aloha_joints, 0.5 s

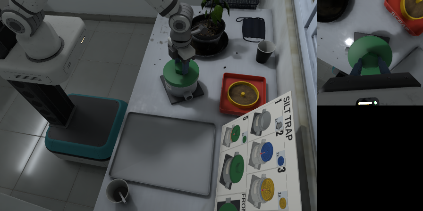R joints 0 43 93 -1 44 138, 641 1 122, -1 -1 -100, 68 -73 0, 44. Torso joints 487. Base. Camera 746 -618 819, -19 51 -84, 97 21 -9
[-0.004, 0.746, 1.630, -0.012, 0.773, 2.406, 0.40, 0.487, 0.000, 0.000, 0.000]

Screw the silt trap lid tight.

[-0.005, 0.747, 1.627, -0.011, 0.775, 2.467, 0.66, 0.487, 0.000, 0.000, 0.000]
